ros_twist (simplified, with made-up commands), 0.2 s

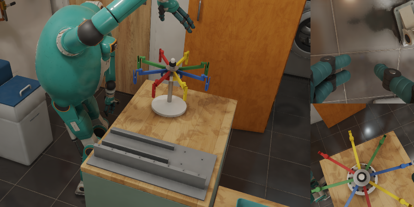R 494 -267 1330, 35 44 -83, 80 -60 2, 126, tips 0 -75 146, 12 74 146, -12 74 147. L 67 331 372, -7 -6 -100, -36 -93 8, 30, tips 0 24 146, 12 -23 147, -12 -23 147. Base. Camera 483 -1542 1829, -4 81 -58, 100 8 5

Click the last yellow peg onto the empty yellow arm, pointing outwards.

finished: true
